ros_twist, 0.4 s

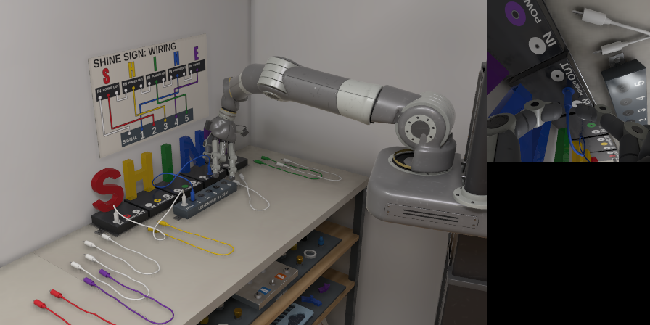R 750 -312 66, 27 22 -94, -68 73 -3, 18, tips 0 -22 158, 30 124 157, 0 20 161, -30 123 158. Base. Camera 57 1248 804, 31 -86 -40, -94 -34 -1

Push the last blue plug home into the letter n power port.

twist: {linear: {x: 0.003, y: 0.001, z: 0.013}, angular: {x: -0.14, y: 0.23, z: -0.02}}
gripper: {position: 0.018}
thumb: {thumb_x: 0.000, thumb_y: 0.000, thumb_z: 0.000}
index: {index_x: 0.000, index_y: 0.002, index_z: -0.001}
middle: {middle_x: 0.000, middle_y: 0.000, middle_z: 0.000}
ring: {ring_x: 0.000, ring_y: 0.000, ring_z: 0.000}
cmd_vel: {linear: {x: 0.000, y: 0.000}, angular: {z: 0.000}}
